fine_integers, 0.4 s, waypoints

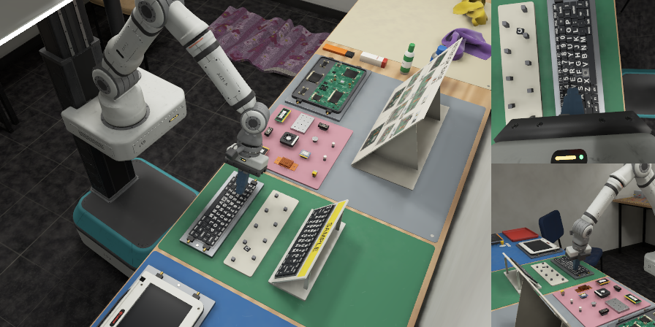R 593 -55 32, 4 -37 -93, -99 -11 0, 0. Camera 1119 -731 1085, -40 54 -74, 80 60 -1
59277,-5526,3153,21319,-19094,4126,0

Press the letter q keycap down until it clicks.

59249,-5617,3051,21305,-19073,4058,0
